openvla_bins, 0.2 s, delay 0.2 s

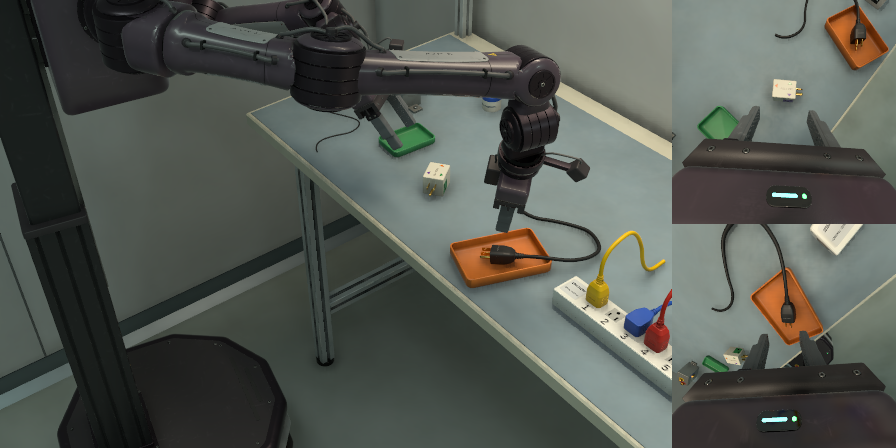R 273 -19 1482, -1 59 81, -27 78 -57, 44. L 121 -171 1693, 57 74 35, -36 61 -71, 68. Camera 1060, -6 -77 -63

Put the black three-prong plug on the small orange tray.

128 128 128 128 128 128 102 128 128 128 128 128 128 158
